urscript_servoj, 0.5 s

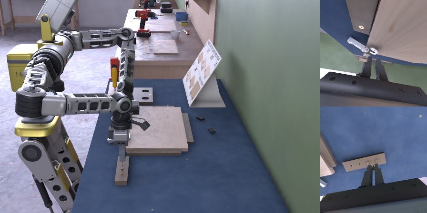R joints 109 86 -119 114 -93 80 -151, 348 -406 940, 0 0 -100, -3 -100 0, 8. L joints 94 17 -131 109 126 10 138, 357 -107 913, 7 -85 -52, 100 8 0, 13. Torso joints 444. Base. Camera 419 -1593 1647, 5 92 -40, 100 -5 1
servoj([1.8959, 1.5059, -2.0774, 1.9836, -1.6280, 1.3994, -2.6387]) # right
rq_move(236) # right
servoj([1.6347, 0.2976, -2.2799, 1.8972, 2.1984, 0.1791, 2.4168]) # left
rq_move(225) # left
set_torso([0.444])
set_base([0.000, 0.000, 0.0000])

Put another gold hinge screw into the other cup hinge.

servoj([1.8099, 1.2874, -2.0493, 2.1148, -1.6447, 1.3288, -2.2975]) # right
rq_move(255) # right
servoj([1.5742, 0.2931, -2.2856, 1.8646, 2.1692, 0.1946, 2.3953]) # left
rq_move(255) # left
set_base([0.000, 0.000, -0.0001])
